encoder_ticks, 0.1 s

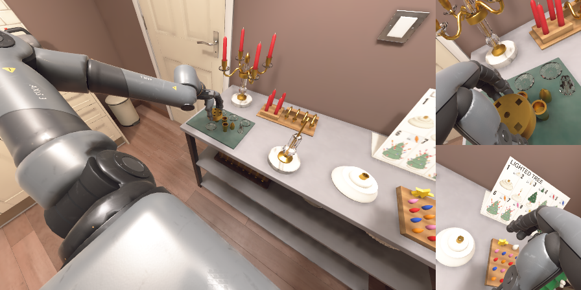R joints 82 100 -52 116 -93 84 -126, 491 -257 328, 1 1 -100, 97 -26 0, 96, tips 17 -13 122, 29 106 123, 6 107 125, -18 107 121. L joints 29 114 -48 128 65 -32 67, 526 385 130, 4 -16 -99, -98 -19 -1, 60, tips 16 -10 124, 27 -84 124, 6 -87 124, -14 -43 56. Torso joints 571. Base. Head 38 50. Camera 112 48 541, 51 39 -77, 61 -79 0
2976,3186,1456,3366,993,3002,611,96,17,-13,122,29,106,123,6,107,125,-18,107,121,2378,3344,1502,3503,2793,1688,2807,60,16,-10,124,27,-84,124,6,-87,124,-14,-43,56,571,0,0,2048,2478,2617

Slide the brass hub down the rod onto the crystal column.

2976,3189,1457,3368,994,3001,610,96,17,-13,122,29,106,124,6,107,125,-18,107,121,2411,3312,1537,3501,2908,1665,2648,45,20,-47,115,25,-63,121,6,-68,121,-13,-43,56,571,0,0,2048,2478,2617
